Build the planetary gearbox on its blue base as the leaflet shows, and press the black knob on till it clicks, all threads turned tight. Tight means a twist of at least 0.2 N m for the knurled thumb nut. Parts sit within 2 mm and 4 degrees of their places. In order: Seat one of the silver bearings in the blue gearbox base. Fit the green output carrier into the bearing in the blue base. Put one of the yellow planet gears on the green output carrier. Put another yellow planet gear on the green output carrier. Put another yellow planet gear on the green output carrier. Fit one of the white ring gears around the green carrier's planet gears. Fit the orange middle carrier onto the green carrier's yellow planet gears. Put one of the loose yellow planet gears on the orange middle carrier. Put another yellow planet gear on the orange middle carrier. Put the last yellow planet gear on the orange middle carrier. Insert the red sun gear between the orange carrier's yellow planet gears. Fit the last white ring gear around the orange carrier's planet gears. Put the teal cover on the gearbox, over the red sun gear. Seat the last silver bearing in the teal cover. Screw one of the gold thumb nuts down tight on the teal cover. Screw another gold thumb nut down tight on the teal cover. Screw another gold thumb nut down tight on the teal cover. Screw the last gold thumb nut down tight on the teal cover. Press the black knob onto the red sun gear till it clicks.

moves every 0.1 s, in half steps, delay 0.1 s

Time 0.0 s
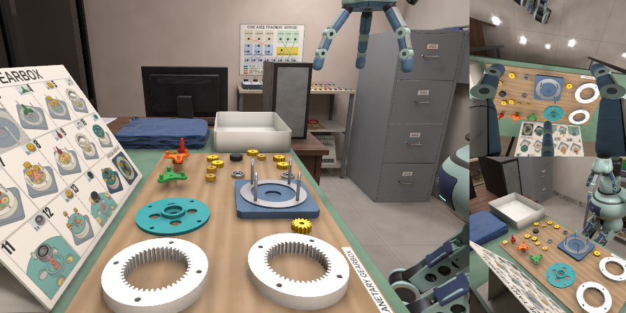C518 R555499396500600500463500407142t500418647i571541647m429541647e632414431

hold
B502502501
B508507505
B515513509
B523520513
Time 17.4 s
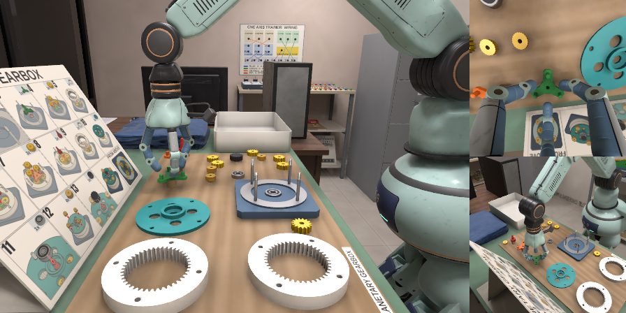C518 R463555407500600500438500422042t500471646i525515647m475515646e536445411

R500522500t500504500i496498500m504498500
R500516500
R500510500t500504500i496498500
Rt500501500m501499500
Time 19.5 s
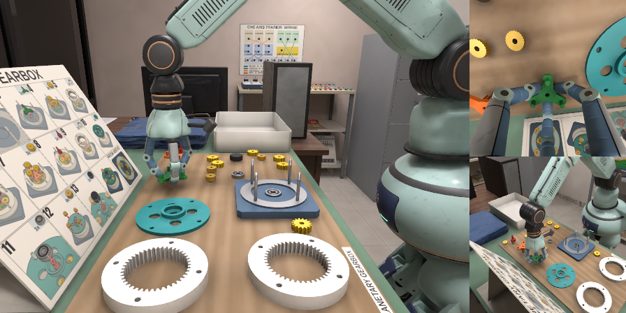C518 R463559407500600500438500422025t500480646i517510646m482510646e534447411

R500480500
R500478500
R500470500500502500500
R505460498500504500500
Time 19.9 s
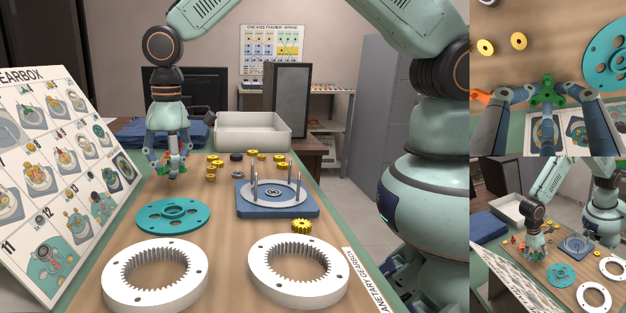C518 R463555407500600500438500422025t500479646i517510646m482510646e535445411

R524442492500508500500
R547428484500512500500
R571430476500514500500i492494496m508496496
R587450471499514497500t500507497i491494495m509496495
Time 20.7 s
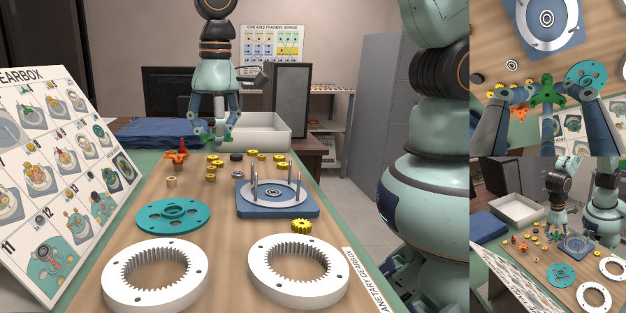C518 R491535398499600501424500435024t500480646i517509646m483510645e559423409

R602522466499516497500m510494495
R595538469499514497500
R576560477499512497500
R551576484498510499500
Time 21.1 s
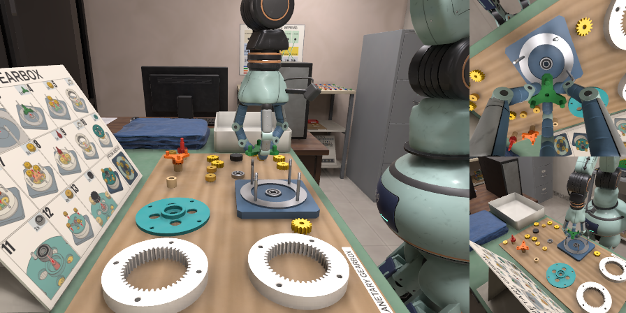C518 R512541391500600500417500445024t500480645i517509646m483509645e571417408

R527572492
R508554497
R501530498500500500500
R500510500t500505499i493497497m506497498
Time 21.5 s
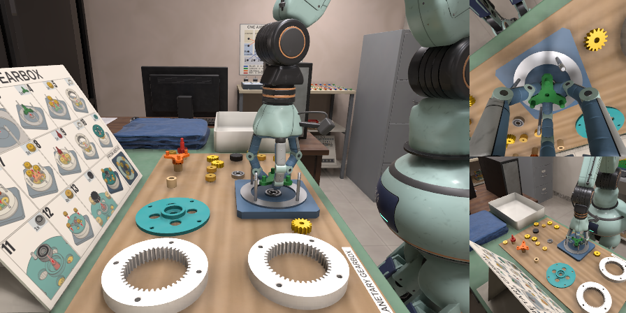C518 R517555389500600500415500447024t500479645i517509646m483509645e565421405

R500500500
Rt500505498
Ri493496497
R498502499
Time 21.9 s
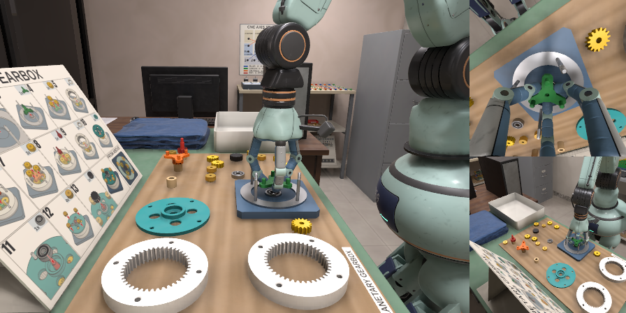C518 R517556389500600500415500447025t500479646i517510646m482510646e563421405

R497504501500502500500
R497506501
R498508499
R500508500
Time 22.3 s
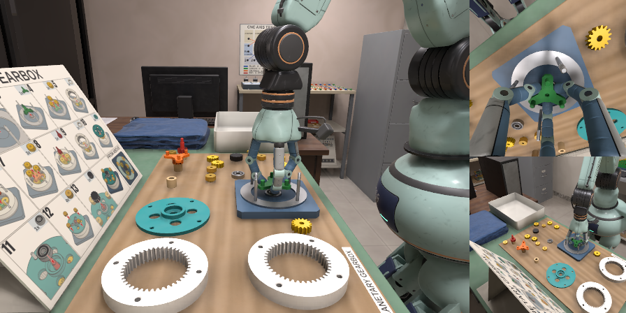C518 R517557389500600500414500448025t500479646i517510646m482510646e563422405

R500508500
R500508500
R500508500
R500506500
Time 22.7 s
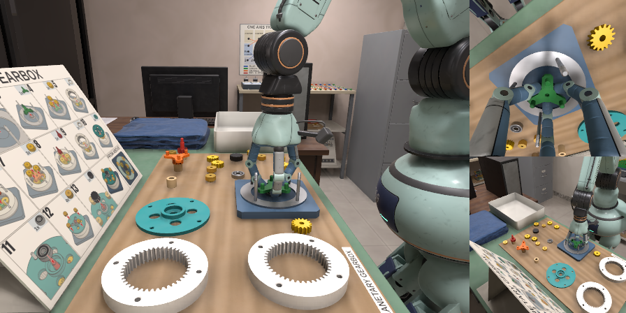C518 R517559389500600500414500448025t500479646i517510646m482510646e561423405

R500506500
R500506500i492495496m508496496
R500500500t500507497i490494495m510495495
Rm511495495
Rm510495495
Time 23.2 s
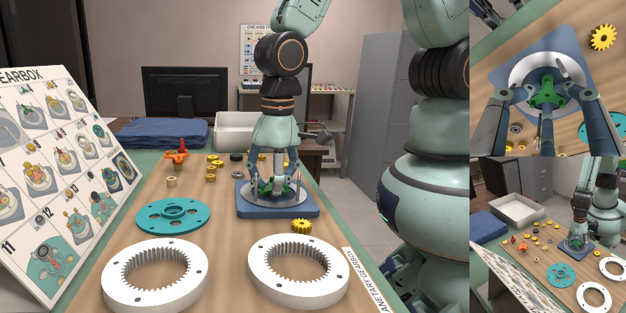C518 R517559389500600500414500448024t500479645i517510645m482509645e561423404

Ri490494495
hold
hold
Rt500506498i492495496m508496497
Rt500502499i497498499m503498499
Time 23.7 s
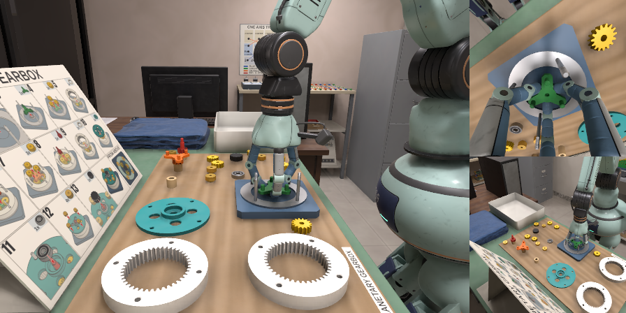C518 R517559389500600500414500448024t500479645i517509645m483509645e561423404

Rt500499500i501500500m499500500
Rt500497500i503502500m498501500
Rt500496500i504502500m496502500
Ri503502500m497502500
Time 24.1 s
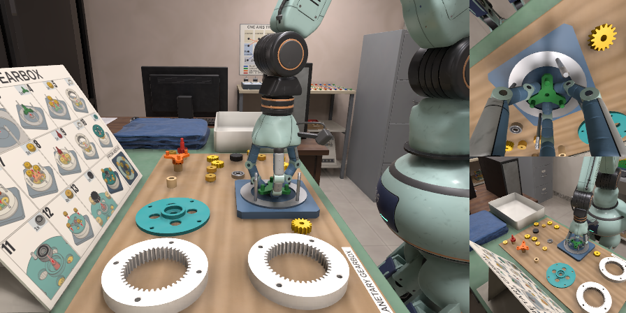C518 R517559389500600500415500448028t500477646i519510646m481510645e561423404

hold
hold
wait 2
R500498500
R500488500i501501500
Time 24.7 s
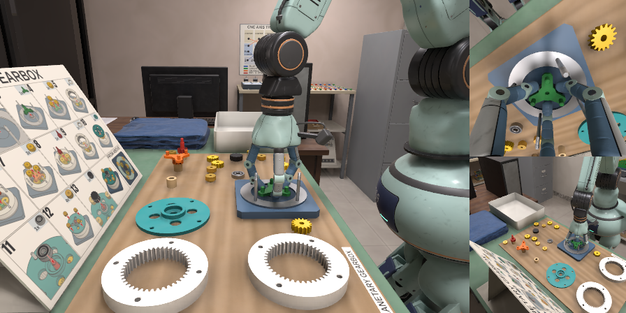C518 R517559389500600500415500448034t500475646i521512646m478512645e561423404

R500474500t500499500i502502500m499501500
R500448500t500498501i502502501m498502501
R501426503t500497501i503502501m497502501
R508424524500498500500t500497501m497502501
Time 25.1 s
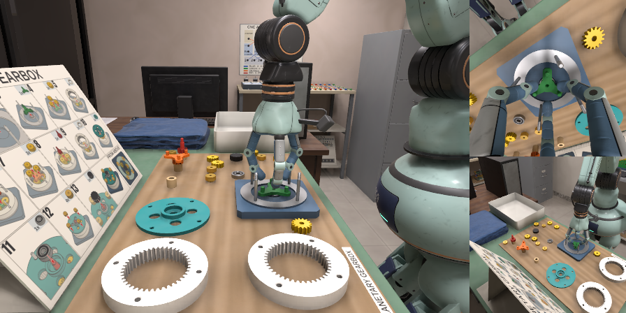C518 R517551389500600500415500448037t500473646i523513646m477513646e566420406

R513440552501494498500i502501500
R520460578501492498500
R525480594500492500500
R528496601500490500500
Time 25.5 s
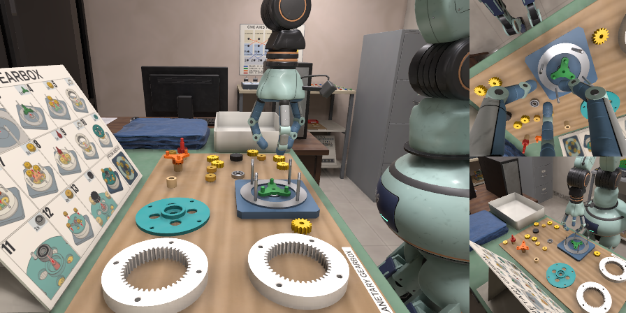C518 R520539402500600500417500444042t500471647i525514646m475514646e579414411

R529508604501488498500
R527522603503488499500
R527536598503490499500
R525552586503492499500
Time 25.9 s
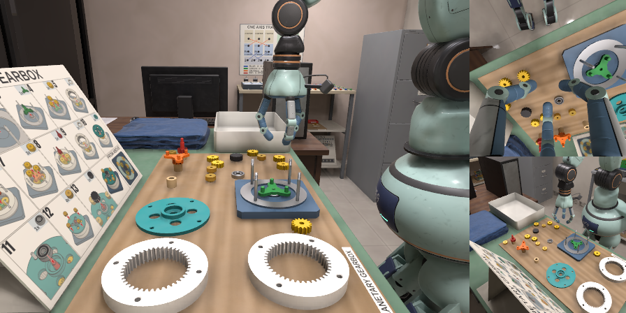C518 R526542424500600499422499438042t500471647i525515646m475514647e583413415

R521568572503492499500
R512568545503492499500
R505556521
R503534506502498501500
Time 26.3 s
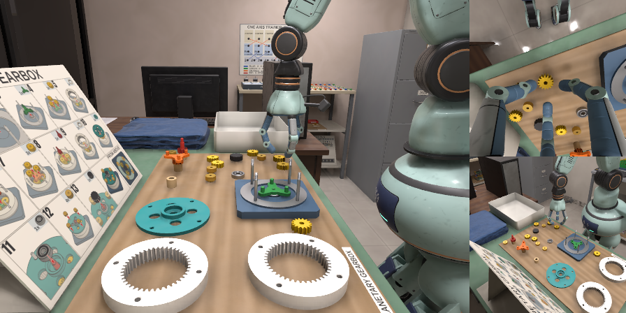C518 R529555437500600499426500433042t500471647i525515646m475514647e573417421

R502512501
hold
hold
R500510500500504500500
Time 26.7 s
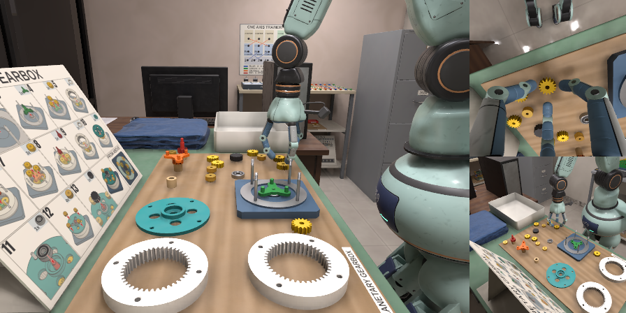C518 R530557437500600500426500433042t500471647i525515646m475514647e569419423

R499518502500506500500
R499522502501506498500
R500522500t500505500i496498500m504498500
R500516500502500501500
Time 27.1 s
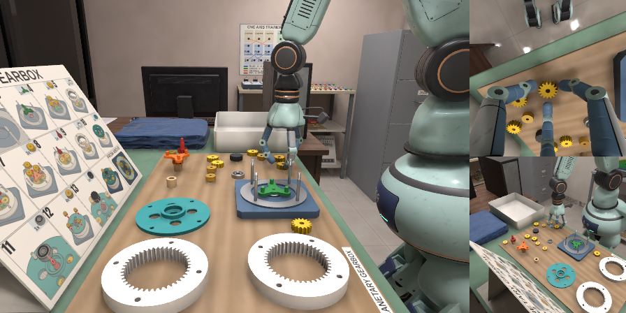C518 R530561438501600500423501436042t500471647i525515646m475514647e566421424

R500510500m504498500
Rt500503499i497498499m504498499
Rt500506498i493496497m508496497
Rt500509496i489494495m512494495
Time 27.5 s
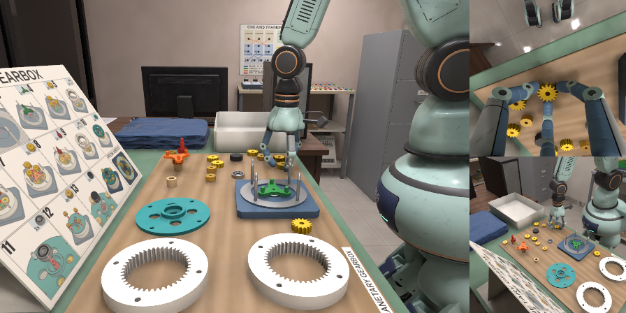C518 R529563438500600501424500435032t500477646i521512646m479512646e564422424

Rt500508497
Ri492495497
Rm507495497
hold
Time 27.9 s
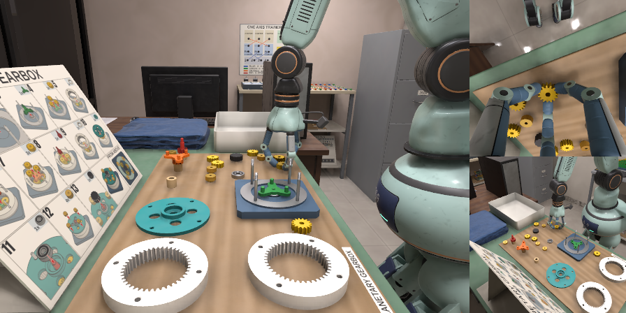C518 R529563438500600501424501435025t500480645i518510645m483510645e564422424

hold
R500492500
R500482500
R500464496
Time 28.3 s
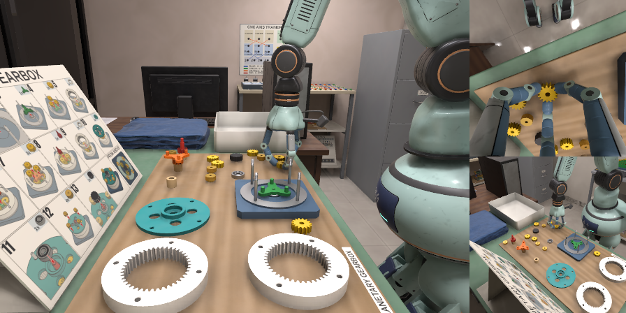C518 R529561438500600501424500435025t500479645i518510645m482510645e566421424

R497450489498498499500
R487436468498496499500
R480430444500494500500
R472438424500494500500
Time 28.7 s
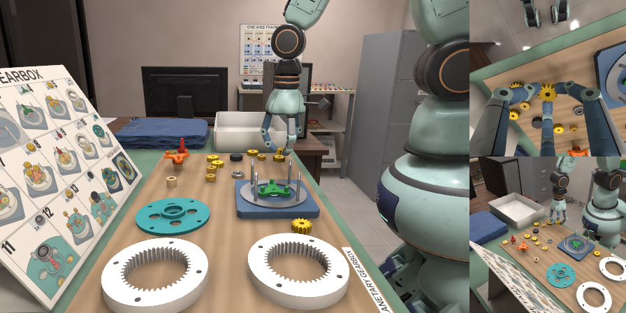C518 R528550433500600500425500434025t500479645i518510645m482510645e574417420

R468454415498494499500
R464466409498494499500
R464476406498494499500
R464486404498494499500
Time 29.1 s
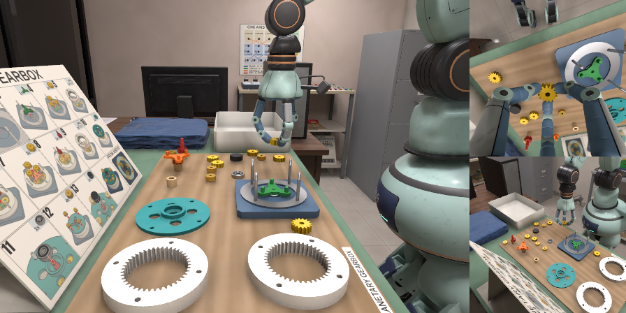C518 R521540414500600501428501431025t500479645i518510645m482510645e580414414

R464494402497494501500
R464502404497494501500
R467514413498494499500
R475534435
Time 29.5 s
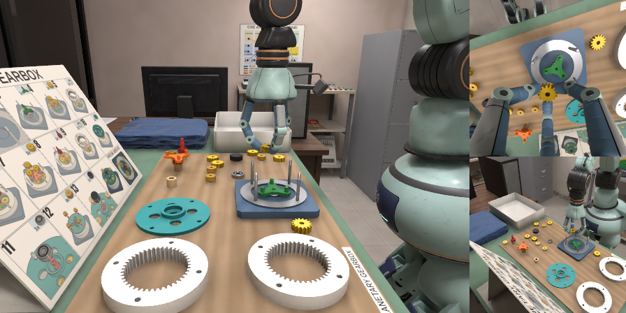C518 R514539393500600501431501428025t500479645i518510645m482510645e575416410

R487550464497498501500
R496556486
R499548497
R500528500
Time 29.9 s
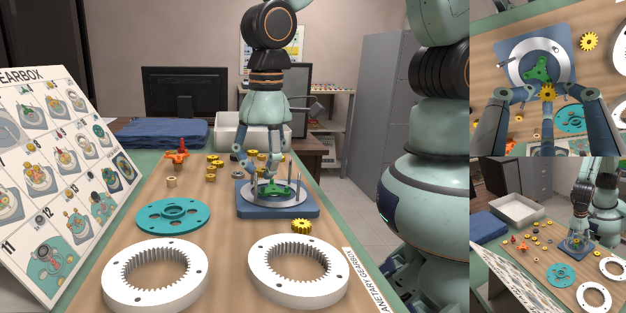C518 R511549386501600500432501427025t500479645i518510645m482510645e565420405

Rm508497497
hold
R500500500
hold
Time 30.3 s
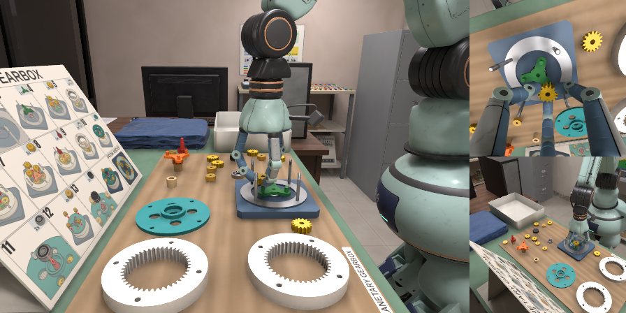C518 R511551386500600500432500427025t500480645i518510645m483510645e563422404

R500502500500498500500
R501504498
R501508498500498500500
R500510500
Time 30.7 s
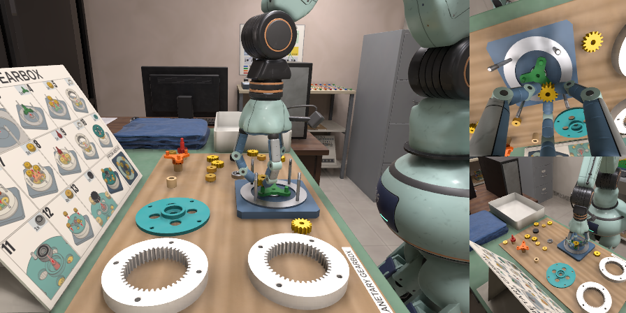C518 R511552386500600500433500426025t500480645i518510645m483510645e563422404

R500510500
R500510500
R500510500
R500508500
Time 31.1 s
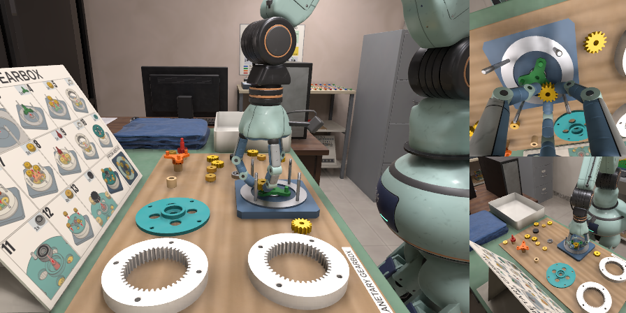C518 R511554386500600500433500426025t500480645i518510645m483510645e561423404

R500508500
R500510500m507495496
R500510500
R500508500
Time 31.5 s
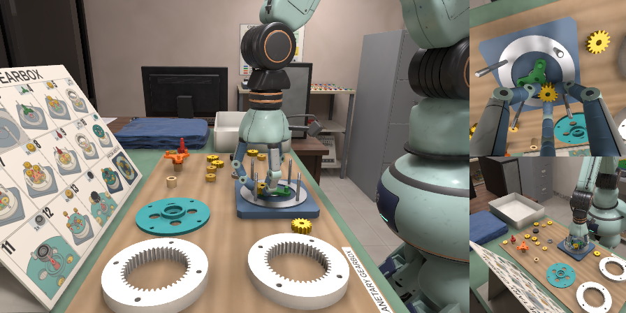C518 R511556386500600500433500426025t500480645i518510645m483510645e560424403

hold
R500500500
hold
hold
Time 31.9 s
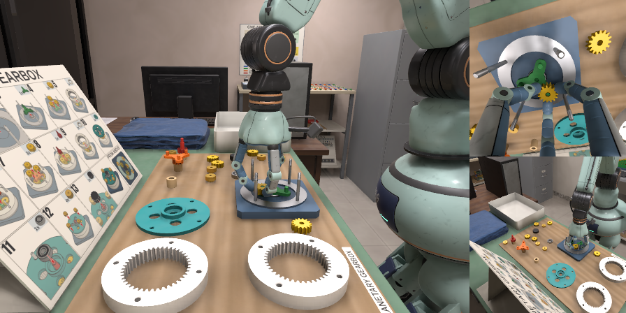C518 R511557386500600500433500426025t500480645i518510645m483510645e559424403

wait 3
Rt500503499i495497498m505498498
Rt500501500i499499500m501500500
Rt500498500i502501500m498501500
Rt500496500i503502500m497502500
Rt500496500i503502500m497502500
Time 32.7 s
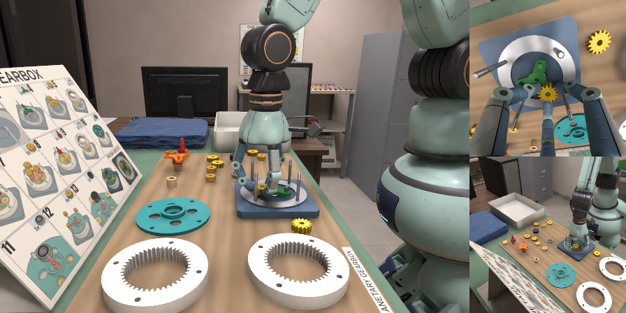C518 R511556386500600500433500426029t500478645i520511645m481511645e559424403

Rt500497500
Rt500497500
Rm499500500
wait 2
R500496500
R500484500
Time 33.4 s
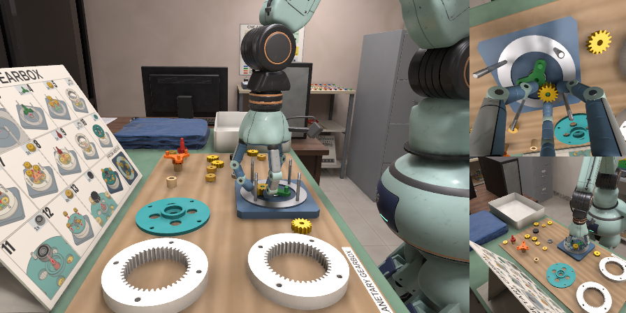C518 R511557386500600500433500426035t500474645i522513645m479512645e559424403

R500466500t500499501i501501500m499501500
R500442500t500498501i502501501m498501501
R502430505t500497501i503502501m497502501
R506438519500504500500m497502501
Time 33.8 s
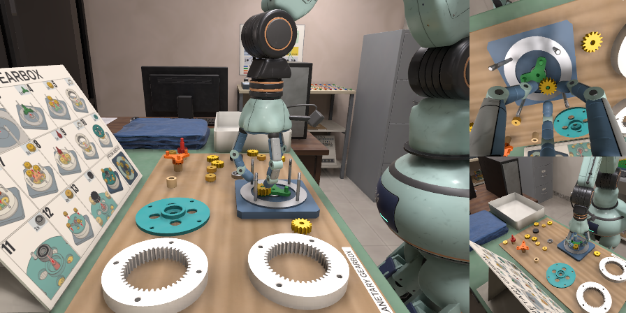C518 R511549386500600500433500426037t500473646i522513646m478513645e564421405

R511458540501508498500
R518478568501510498500
R524490592500512500500i501500500
R528498601500514500500
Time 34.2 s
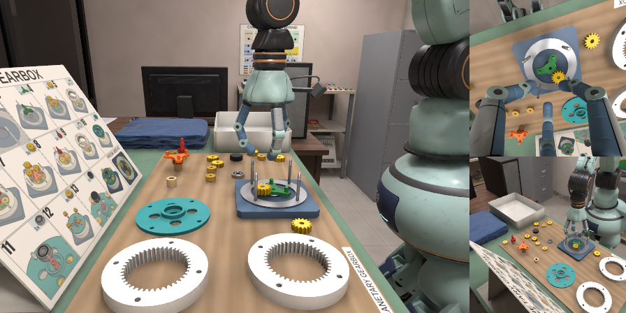C518 R514539395500600500429500429042t500471646i525515646m475514646e574416409

R527506598503516499500
R527512598503518499500
R526514600502520501500
R528516601502518501500
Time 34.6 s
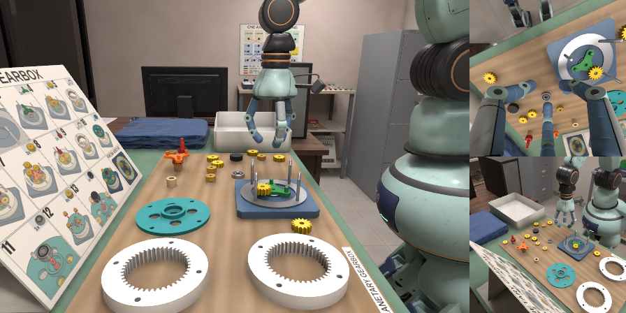C518 R519540416500600500422500438042t500471646i525515646m475515646e579414415

R529522599503518499500
R527528598503518499500
R525536594503516499500
R524546587503514499500
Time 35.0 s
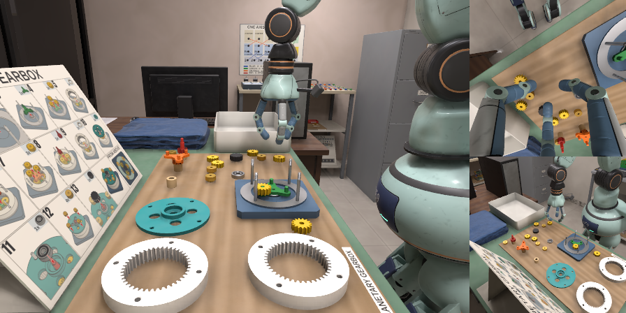C518 R525545438500600499414499449042t500471646i525515646m475515646e578415420

R520552569503512499500
R513550541503510499500
R506540519
R502522505
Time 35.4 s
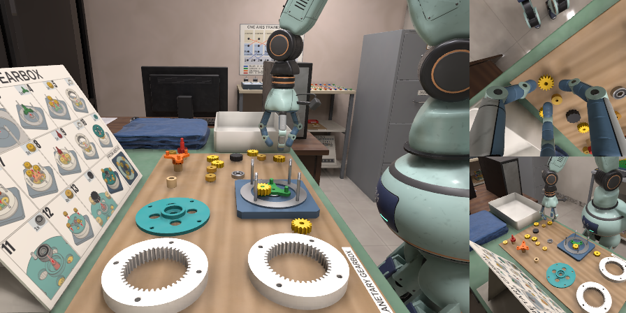C518 R529555452500600500410500457042t500471646i525515646m475515646e570420428

hold
hold
hold
R499510497500504500500
